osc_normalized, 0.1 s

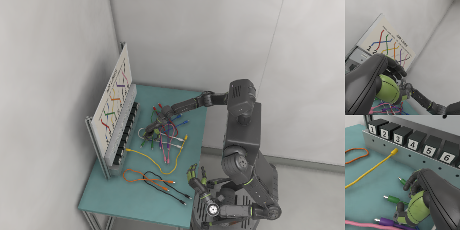R 542 -86 34, -9 46 -88, 98 20 1, 17, tips 17 24 107, 17 69 107, 6 44 74, -10 40 66, -21 39 60. L 211 181 251, 8 -99 7, -85 -10 -51, 29, tips 15 -25 125, 21 -69 125, 4 -69 125, -12 -69 122, -27 -71 109. Base. Camera 154 1072 1746, 13 -63 -77, -98 -19 -2

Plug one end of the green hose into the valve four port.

[0.003, 0.013, -0.005, -0.013, -0.015, 0.000, 0.70, 0.000, 0.017, -0.001, -0.001, -0.017, -0.005, 0.000, 0.000, 0.000, 0.000, 0.000, 0.000, 0.000, 0.000, 0.000, 0.000, 0.000, 0.000, 0.000, 0.000, 0.000, 0.39, 0.000, 0.000, 0.000, 0.000, 0.000, 0.000, 0.000, 0.000, 0.000, 0.000, 0.000, 0.000, 0.000, 0.000, 0.000, 0.000, 0.000, 0.000]
